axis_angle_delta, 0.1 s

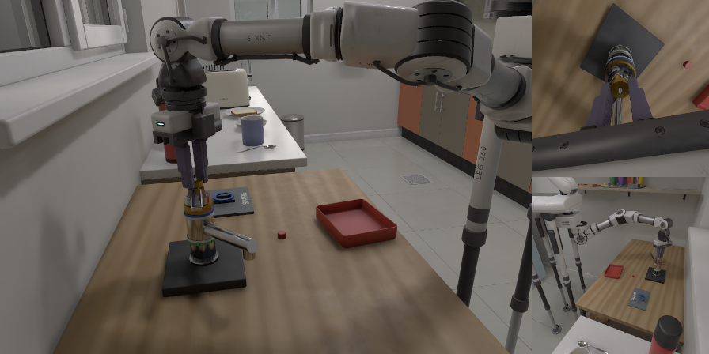R 845 -180 177, -1 0 -100, -88 -48 0, 22. Base. Camera 1010 450 413, -40 -85 -35, -89 44 -5

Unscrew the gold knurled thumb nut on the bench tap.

position: 0.1 0.0 0.0; rotation: -0.16 -0.63 -0.76 0.2; gripper: 3.4
base: 0.0 0.0 0.0
